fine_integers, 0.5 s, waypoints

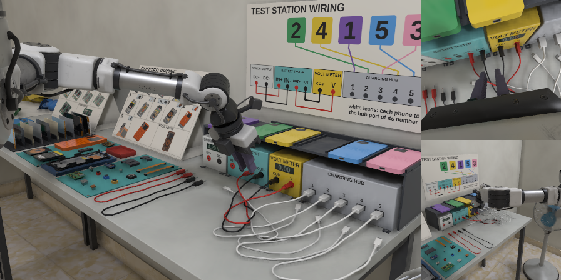R 833 -104 80, 48 -14 -87, -28 -96 0, 19. Camera -11 -479 407, 84 47 -27, 49 -87 -1
83257,-10357,8027,29345,-4197,7819,1879

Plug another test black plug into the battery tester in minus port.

83531,3437,5860,29370,-4187,7791,1879
